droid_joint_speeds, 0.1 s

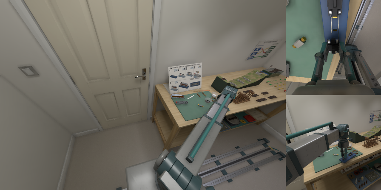R joints 61 93 123 93 0 -93 -165, 380 -589 61, 0 0 -100, -97 -24 0, 26. Torso joints 603. Base. Camera 34 149 756, 69 -18 -70, -25 -97 0

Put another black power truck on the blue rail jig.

[0.00, 0.00, 0.000, 0.000, 0.00, 0.00, 0.00, 1.00, 0.000, 0.000, 0.000, 0.00]
